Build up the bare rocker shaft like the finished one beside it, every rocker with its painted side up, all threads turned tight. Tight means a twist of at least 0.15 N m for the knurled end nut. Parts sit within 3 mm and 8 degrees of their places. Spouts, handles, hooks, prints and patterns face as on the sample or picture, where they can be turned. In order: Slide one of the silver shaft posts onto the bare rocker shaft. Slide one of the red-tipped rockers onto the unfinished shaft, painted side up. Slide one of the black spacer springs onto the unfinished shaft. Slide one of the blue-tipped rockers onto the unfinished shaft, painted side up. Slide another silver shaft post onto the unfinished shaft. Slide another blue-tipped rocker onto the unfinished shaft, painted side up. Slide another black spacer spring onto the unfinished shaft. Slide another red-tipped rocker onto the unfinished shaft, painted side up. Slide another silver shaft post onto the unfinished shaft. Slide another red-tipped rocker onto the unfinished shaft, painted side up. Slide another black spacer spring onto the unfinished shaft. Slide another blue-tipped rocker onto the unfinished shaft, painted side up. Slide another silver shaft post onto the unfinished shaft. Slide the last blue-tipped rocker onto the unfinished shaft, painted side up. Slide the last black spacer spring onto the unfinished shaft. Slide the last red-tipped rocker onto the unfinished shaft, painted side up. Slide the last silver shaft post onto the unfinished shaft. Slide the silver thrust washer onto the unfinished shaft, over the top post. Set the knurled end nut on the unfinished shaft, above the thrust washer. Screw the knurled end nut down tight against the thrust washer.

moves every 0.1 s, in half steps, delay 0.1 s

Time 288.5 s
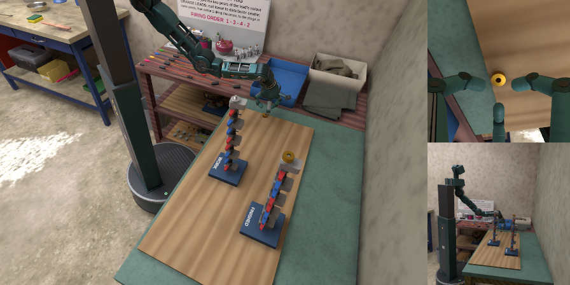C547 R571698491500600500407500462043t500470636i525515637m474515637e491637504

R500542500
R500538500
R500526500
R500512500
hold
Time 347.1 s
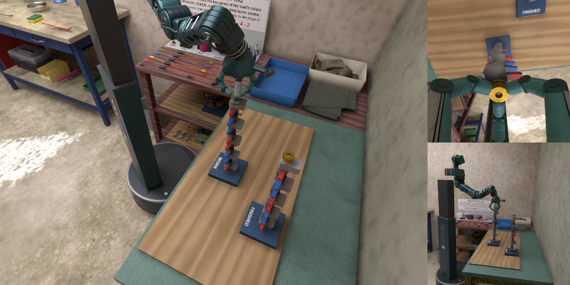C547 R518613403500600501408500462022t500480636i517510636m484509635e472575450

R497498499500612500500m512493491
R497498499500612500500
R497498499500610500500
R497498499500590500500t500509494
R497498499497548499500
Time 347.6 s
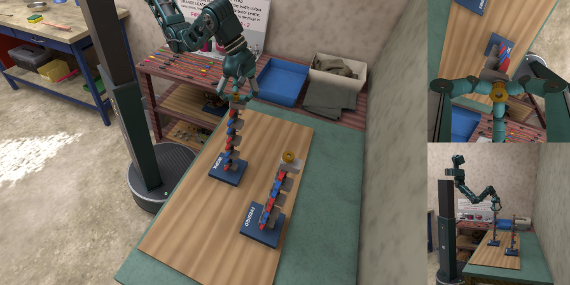C547 R518613403500600501418500558022t500480636i517510635m484509635e473591458

Ri488493491m512493492
hold
Rm511493492
Rt500505497i493496496m507496496
R497498499500496500500t500501500i499499500m501499500
R497498499500484500500t500499500i501500500m499500500
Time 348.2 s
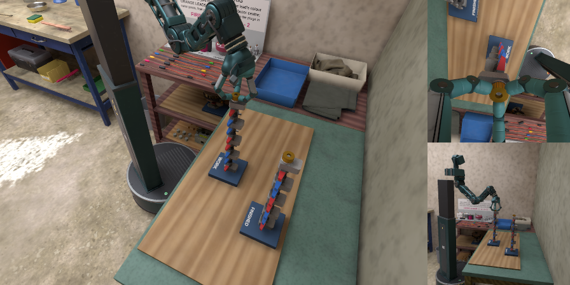C547 R518613403500600500426501568022t500480636i517510636m484509635e474593460

R498498501503462501500t500498500i501501500m499501500
R498500501503438501500t500498499i502501499m498501499
R498500501500410500500t500498499
R497500499499394498500
R500498500501390497500t500499500
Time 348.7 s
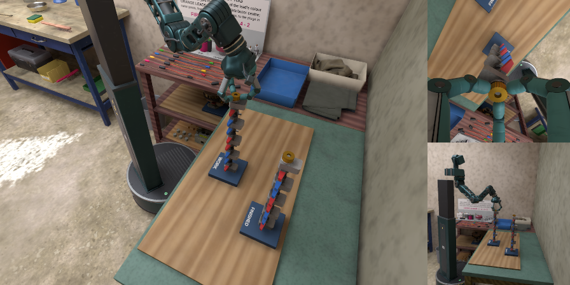C547 R518613403499600500402500519027t500477635i519511635m481511635e472589457

R502500499502394499500
R502500499500402500500
R500498500499414498500i501500501m499501501
R500498500499444498500t500500501
R501500502500478500500
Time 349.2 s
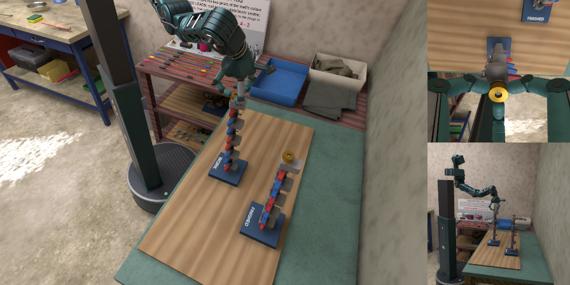C547 R518613403500600500423500436029t500477636i520511636m481511636e473571449

hold
R500500500500500500500
hold
hold
R498500501500504500500t500502500i499499500m501499500
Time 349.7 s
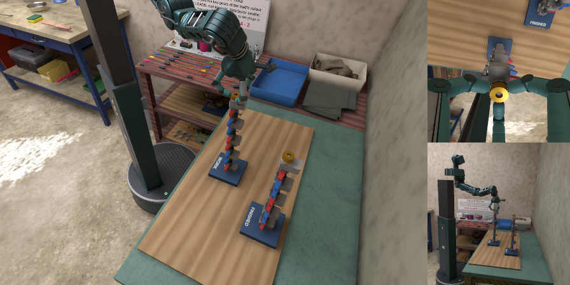C547 R518613403500600500427500432029t500476636i520511636m480511636e474567448

R498500501500510500500t500505500i496498500m504498500
R500500500500528500500t500505500
R500500500500550500500t500502498i497498498m503498498
R498500501500578500500t500506495i491495493m509495494
R498500501500600500500t500511492i485491488m515492489
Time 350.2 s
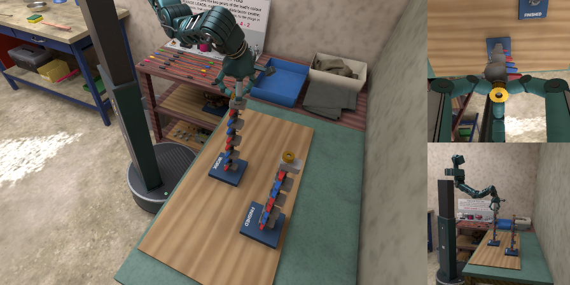C547 R518613403500600500411500455024t500480636i518510636m483510636e472574449

R498498501500610500500
R498498501500610500500t500511493i485491489m514492489
R498498501500610500500t500512492i484491488m515491488
R498496501500604500500
R498496501500566500500t500511493i485491489m515492489
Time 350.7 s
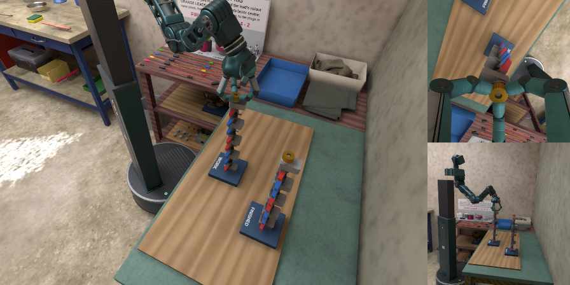C547 R518614403500600501415500552022t500481635i517510635m484509635e472591458

hold
R498496501500504500500t500509494i488493491m512493491
Rt500506496i491495494m508495494
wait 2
Ri492495495
hold
R499494503
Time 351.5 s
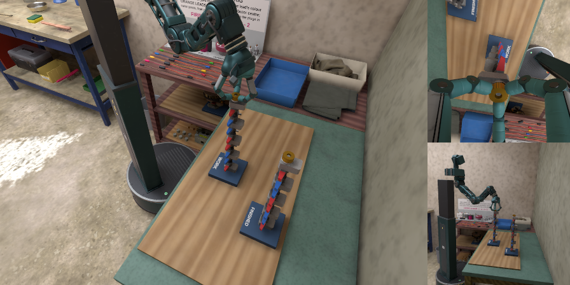C547 R518613403500600501427500568022t500480635i517510635m484510635e474592460

hold
hold
R496494502500496500500t500503498i495497497m505497497
R496494502500492500500t500501500i499500500m501500500
R498494501499474498500t500499500i501500500m499500500
R497496504499450498500t500498500i501501500m499501500
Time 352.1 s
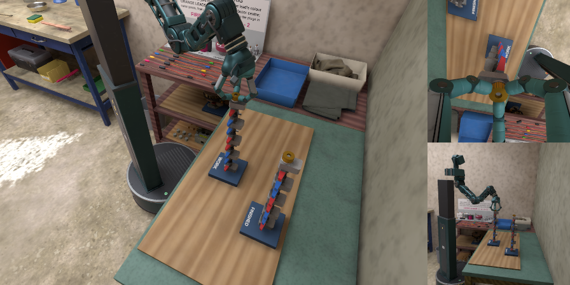C547 R518613403500600501425499566023t500480636i517510636m483510636e474592460

R497498504500420500500t500498499i502501499m498501499
R498500501500400500500t500499499
R499500498500390500500t500499499
R499500498500392500500
R500500500502400499500
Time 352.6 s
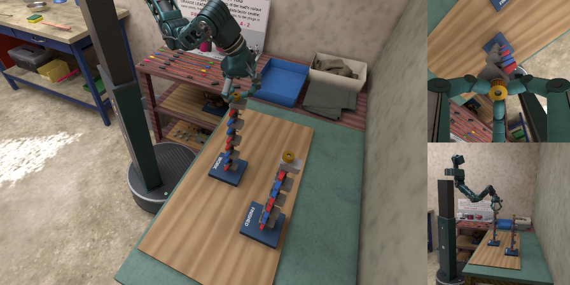C547 R518613403500600500400500496028t500477636i519511635m481511635e471585454

R500500500501410497500
R500498500499430498500t500500501
R501498502500464500500i501500501m499501501
R501500502500490500500
hold
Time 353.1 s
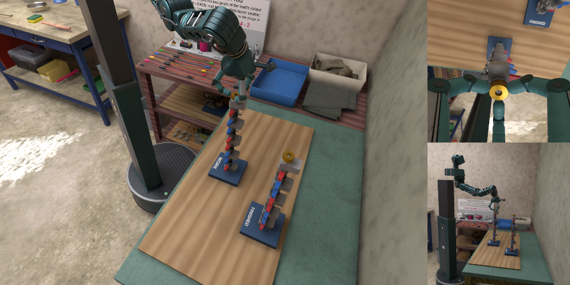C547 R518612403500600500426500433029t500476636i520511636m481511635e473567448

hold
R500500500500502500500t500505500i496498500m504498500
R500500500500508500500
R500500500500528500500t500505500i496498500m504498500
R498500501500552500500t500499500i499500500
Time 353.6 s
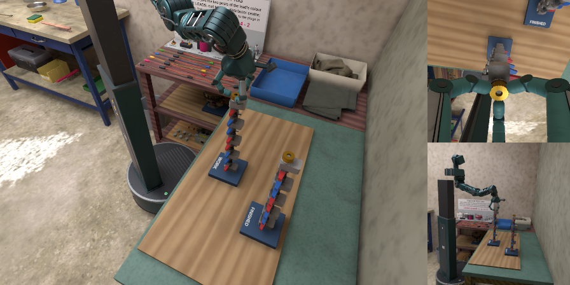C547 R518613403500600500425500434025t500480636i519511637m482510636e473568448

R498500501500580500500t500506495i491495493m509495494
R498502501500600500500t500512491i482490486m517490487
R498500501500608500500t500516489i480488483m519489484
R500498500500612500500t500517489i479488482m520488483
R497498499500612500500t500517488m520488482
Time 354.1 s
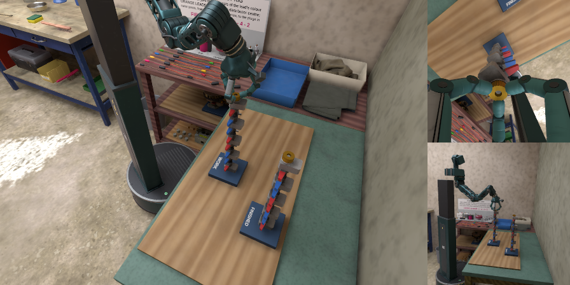C547 R518613403500600500400500503022t500480636i517510636m484509635e471586454

R497498499500604500500t500516489m520488483
R497498499500566500500i479488483m519489483
hold
Rt500514491i482489486m517490486
R497498499500500500500
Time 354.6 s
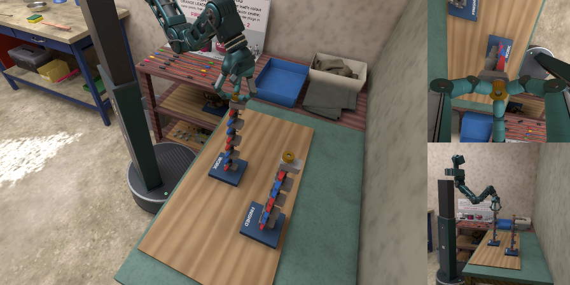C547 R518613403500600500426500568022t500481636i517510636m484509635e474592460

Rt500515490i481488485m518489485
Rt500511493i485491490m514492490
R497498499500496500500t500504498i495497497m505497497
R497498499500490500500t500499500i501500500m499500500
R497498499500472500500t500498500
R498500501500450500500t500498500i502501500m498501500
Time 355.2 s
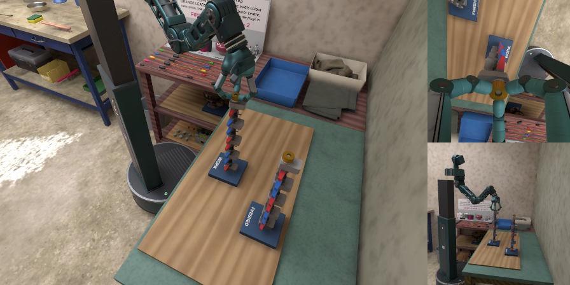C547 R518613403500600500425500566022t500480636i517510636m484509636e474592460

R498500501502422499500t500498500i502501500m498501500
R500500500502400499500i502501500
R500500500500390500500t500499499
R500500500500390500500
R501498502501400497500m498501500
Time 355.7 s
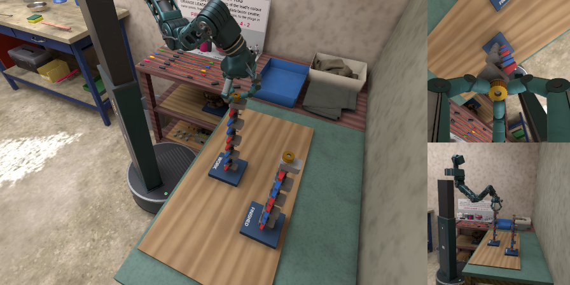C547 R518613403499600500400499496028t500477636i520511636m481511636e471585454

R500498500501410497500t500500501
R500500500500430500500t500500501
R500500500500464500500
hold
hold
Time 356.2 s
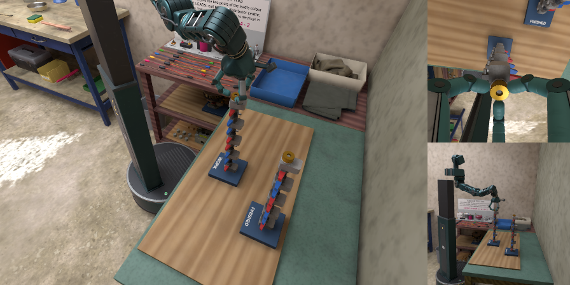C547 R518613403500600500426500433030t500476636i520512636m480512636e473567448

Ri501500500
R500500500500500500500
R500500500t500503500i498499500m502499500
R500498500500502500500t500505500i496498500m504498500
R500498500500506500500t500505500
R500500500500526500500t500504500i496497500m504498500
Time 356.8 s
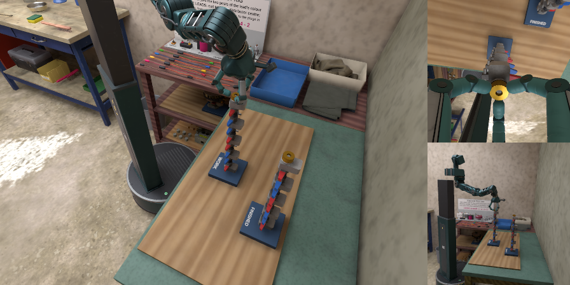C547 R518613403500600500426500433025t500479637i519511637m482511636e473567448

R498500501500548500500t500501498i496498497m503498498
R498502501500576500500t500509493i487492490m512493491
R498502501500598500500t500513490i481489485m518490486
R497500499500608500500i483490487m516491488
R497498499500612500500t500512492m515491489
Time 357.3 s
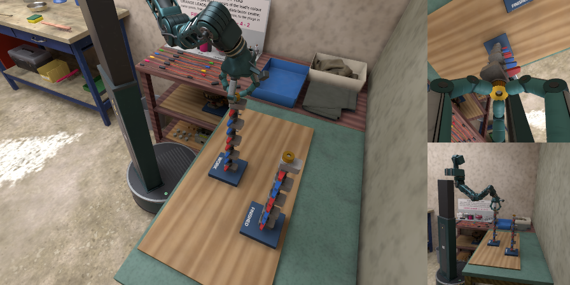C547 R518613403500600500400500491022t500481636i517510636m484509635e471582452

R497498499500612500500t500514491i482489486m517490487
R497498499500608500500t500515490i480488484m518490486
R497498499500572500500t500515489m518489485
R496498502500530500500t500514490i480488484m518490486
Ri482489485m518490486
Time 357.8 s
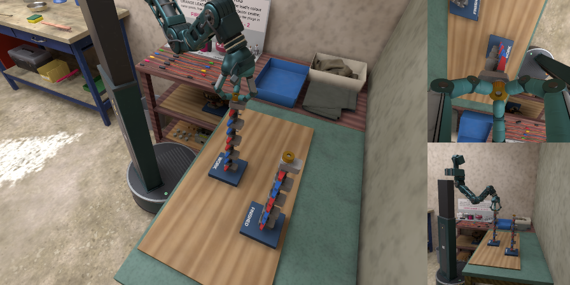C547 R518613403501600500425500567021t500481636i516510636m484509636e474592460

Rt500513490i483490486m517490486
R499500503t500511493i486492490m514492490
Rt500504498i494496497m506497497
Rt500499500i500500501m500500501
Ri501501500m499501500
Rt500498500i502501500m498501500
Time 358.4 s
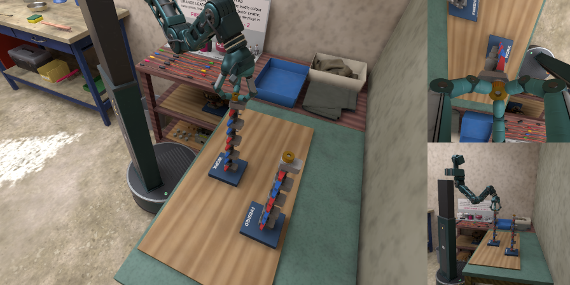C547 R518613403501600500426500567023t500479637i517510637m483510636e474592460

Rt500498499i502501499m498501499
Rt500495500i505503500m496503500
Rt500489501i509505500m491505500
Rt500487505i513507507m487507507
Rt500486511i514508512m486508512
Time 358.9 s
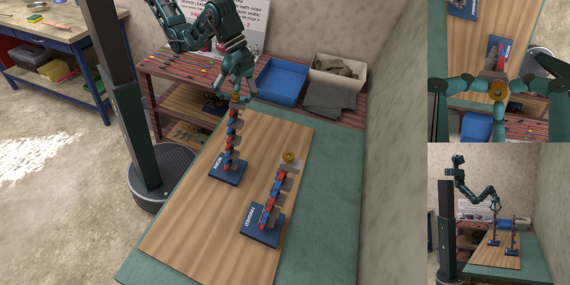C547 R518613403501600500426500568039t500471637i524514637m477513636e474592460

Rt500492509m490506511
Rt500496506
hold
hold
hold
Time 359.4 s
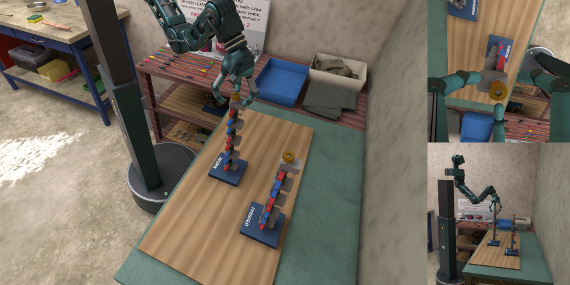C547 R518613403501600500426500568065t500460648i536521648m464521648e474592460

Rt500498500
hold
R500498500
R500496500
R498492501
R498488501500498500500
R500482500500492500500
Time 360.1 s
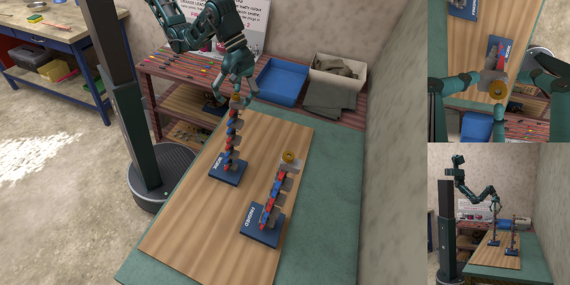C547 R518612403501600500426500568066t500458648i536521648m464521648e474592460

R500482500500486500500
R500486500500478500500
R500488500500468500500
R500494500500440500500
R498498501500412500500
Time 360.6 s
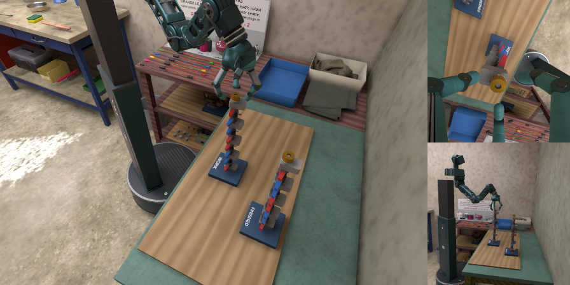C547 R518608403500600500416500554066t500458648i536521648m464521648e474589458

R498500501500398500500
R499500498500396500500
R501498497500394500500
R502498499501400497500
R501498502501434497500
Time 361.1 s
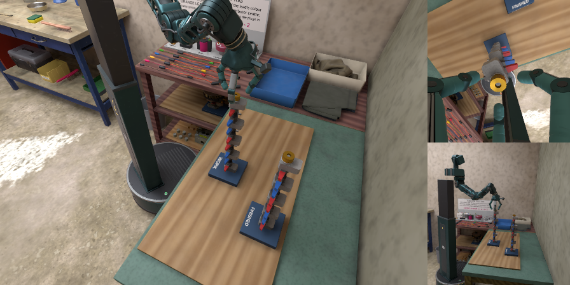C547 R518608403499600500406499467066t500458648i536521648m464521648e472576450

hold
R498500501500496500500
hold
R500500500
R500502500
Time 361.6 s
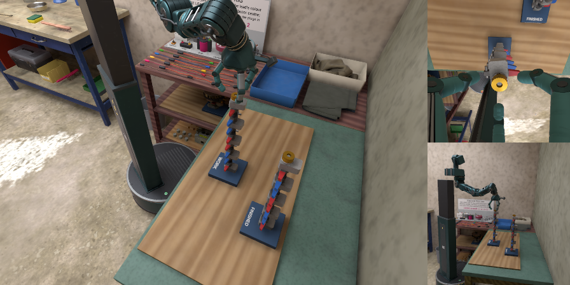C547 R518607403500600501420501441066t500458648i536521648m464521648e473568448

R501508497500504500500
R501518497500506500500
R498528496500510500500
R498534496498514501500
R498530496498520501500
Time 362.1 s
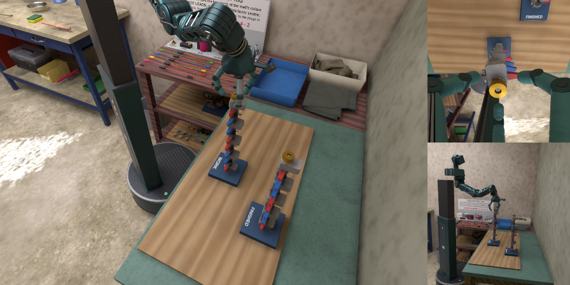C547 R518612403500600501416501445066t500458648i536521648m464521648e472571449

R498522496500522500500
R498512496500520500500
R498504496500516500500
hold
hold
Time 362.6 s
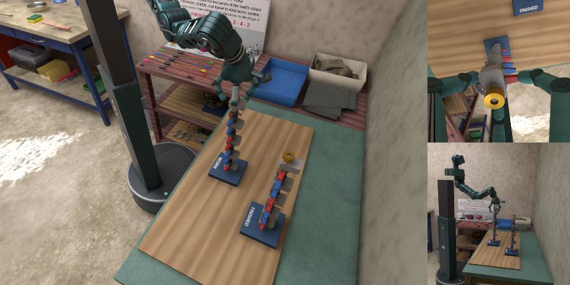C547 R517616402500600500408500460066t500458648i536521648m464521648e471577450

hold
hold
R500500500
R502502499
R502502499
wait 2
R503490505500504500500t500495504i504502504m496503504
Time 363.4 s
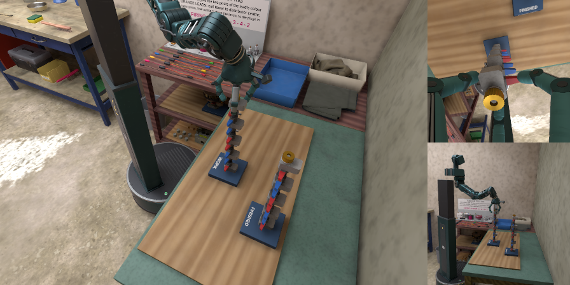C547 R518617401500600500408500460066t500458648i536521648m464521648e471577450

R505476509500506500500t500490504i509505504m491505504
R504450507500510500500t500489503i510506503m490506503
R500424504500514500500m493504501
R497408499500514500500
R497408495500512500500
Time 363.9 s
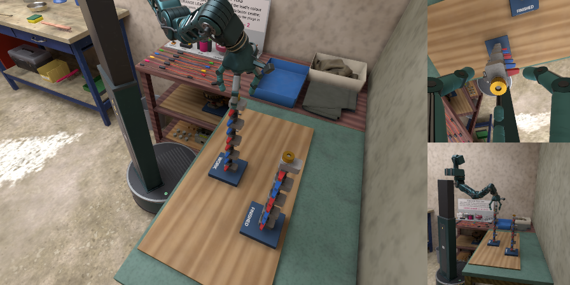C547 R518606403500600500405500467088t500447652i545526652m455526652e472575450

R496428493500508500500
R496456496500504500500
R499480498
hold
hold
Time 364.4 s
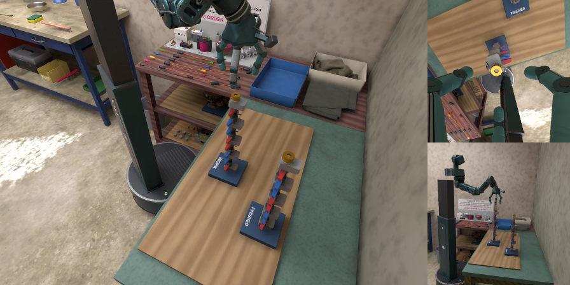C547 R518590401500600500404500474091t500446652i547527652m454527652e473565447

R500500500
hold
hold
hold
hold
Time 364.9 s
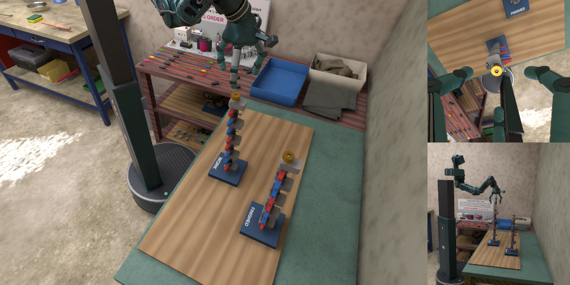C547 R518590401500600500404500473091t500446652i547527652m454527652e473565447

hold
hold
hold
hold
hold
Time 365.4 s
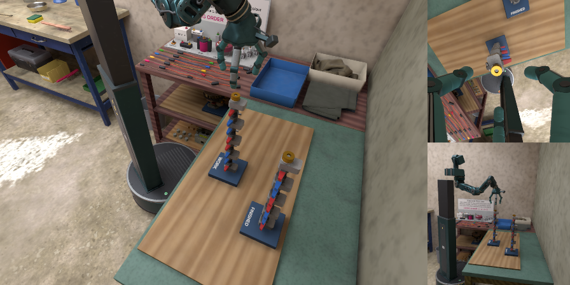C547 R518590401500600500404500473091t500446652i547527652m454527652e473565447

done
